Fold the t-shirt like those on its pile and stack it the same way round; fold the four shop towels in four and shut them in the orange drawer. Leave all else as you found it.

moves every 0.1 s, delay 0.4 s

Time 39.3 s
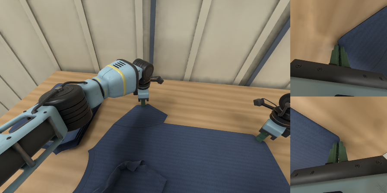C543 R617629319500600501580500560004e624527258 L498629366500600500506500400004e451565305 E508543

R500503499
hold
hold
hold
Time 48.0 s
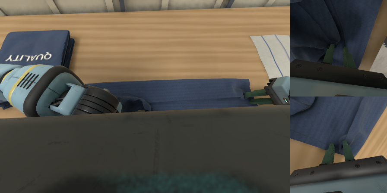C566 R600619298469590531435456562024e643514235 L476618266500600499488499401025e402567287 E497566

R504493496 L501495499
R502485498
R500479499 L500499500
R500485500
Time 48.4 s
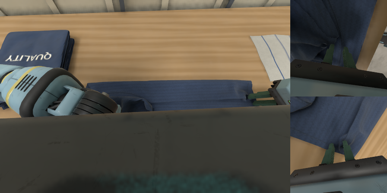C566 R602618296469590530435457562025e642511233 L476617264500600499488499401025e403568287 E497566

hold
hold
hold
hold
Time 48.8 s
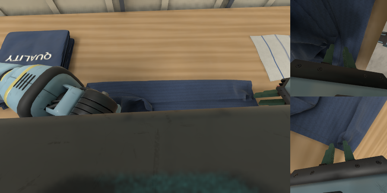C566 R603612295469590531435457562025e641507230 L476616264500600499488499401025e403567288 E497566

hold
R499491501500500500507 L500492505500499500507
R498481503 L500483510
R496476507499501499500 L499475516500498500500e498478506
R495477509497503498500 L499471518500497500500
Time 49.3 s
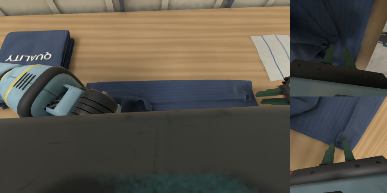C566 R603611295469590530435457562025e641506229 L476616264500600499488499401025e403567288 E497566

R496482510494508497500 L500474517500495500500
R496488511491512495500 L501480514500494500500
R495492512490513494500e485480532 L502483513500493500500
R494493514490513494500e483482535 L502483513500493500500
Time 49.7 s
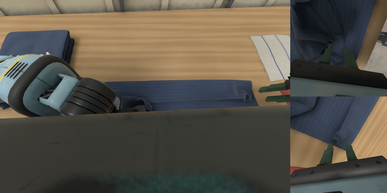C566 R602604297470591530435458563032e639503227 L476609268500600500490500401032e402562289 E497566

R492493517490513494500 L503483513500493500500
R490493519489513494500 L503483513500493500500
R489493521490513494500 L504482514500494500500e502481504
R488495521490513494500e483500535 L504482515500494500500e501474504
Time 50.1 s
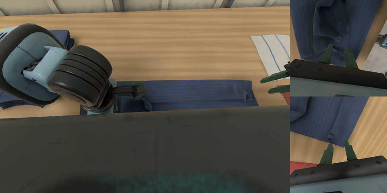C566 R600598301481596522443471577032e634495236 L476599275500600500499500400032e402555291 E497566

R490497518492510495500e492508527 L503485512500495500500e501480502
R493498513495507497500e497509518 L503489508500496500500
R497498507497504498500e499505509 L502494504
hold
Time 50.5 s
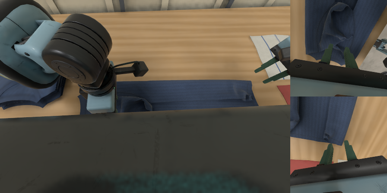C566 R596595309493599509458489590032e625489252 L478592281500600500509500400032e403548292 E497566

hold
hold
hold
hold
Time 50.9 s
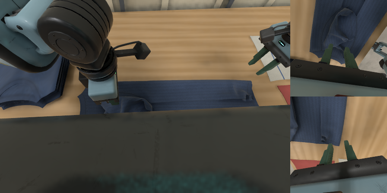C566 R592594315500600499469500595032e622492261 L479587284500600499515499401032e403542293 E497566

B498498500
B496493500
B494488500
B491484501
R501501500 B489480501
